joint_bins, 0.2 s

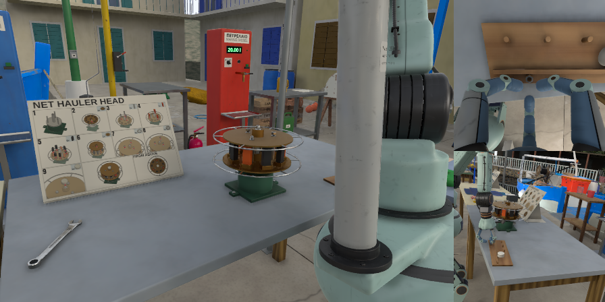R joints 60 32 131 64 16 5, 193 -324 26, 17 -2 -99, -60 -80 -9, 25, tips 0 -20 132, 18 10 132, -18 10 133. Torso joints 275. Base. Camera -271 539 403, 78 -54 -31, -56 -83 2

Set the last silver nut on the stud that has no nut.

128 129 128 129 128 126 44 128 128 128 128 128 128 128 128 128 128 128 128 128
